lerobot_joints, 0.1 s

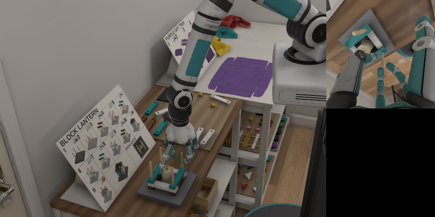R joints -33 47 110 0 22 -136, 461 262 132, 0 0 -100, -98 20 0, 30, tips 0 -23 147, 106 -34 135, 14 18 146, -13 19 147, -104 -34 136. Torso joints 865. Base. Camera 230 1394 1074, 21 -82 -54, -98 -22 -5
{"j1.pos": -33.0, "j2.pos": 47.1, "j3.pos": 110.4, "j4.pos": 0.4, "j5.pos": 22.1, "j6.pos": -136.0, "grip.pos": 19, "thumb_x.pos": 0.0, "thumb_y.pos": -23.3, "thumb_z.pos": 146.9, "index_x.pos": 105.5, "index_y.pos": -34.1, "index_z.pos": 135.3, "middle_x.pos": 13.7, "middle_y.pos": 18.5, "middle_z.pos": 146.4, "ring_x.pos": -13.3, "ring_y.pos": 18.5, "ring_z.pos": 146.9, "little_x.pos": -104.4, "little_y.pos": -33.8, "little_z.pos": 136.3, "t1.pos": 865.2, "forward.pos": 0.0, "left.pos": 0.0, "turn_left.pos": 0.0}

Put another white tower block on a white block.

{"j1.pos": -32.2, "j2.pos": 39.6, "j3.pos": 113.5, "j4.pos": 0.3, "j5.pos": 26.7, "j6.pos": -136.2, "grip.pos": 19, "thumb_x.pos": 0.0, "thumb_y.pos": -23.4, "thumb_z.pos": 146.9, "index_x.pos": 112.5, "index_y.pos": -36.1, "index_z.pos": 129.3, "middle_x.pos": 13.9, "middle_y.pos": 18.5, "middle_z.pos": 146.3, "ring_x.pos": -13.3, "ring_y.pos": 18.3, "ring_z.pos": 147.0, "little_x.pos": -111.6, "little_y.pos": -36.6, "little_z.pos": 129.9, "t1.pos": 865.2, "forward.pos": -0.1, "left.pos": 0.0, "turn_left.pos": 0.0}
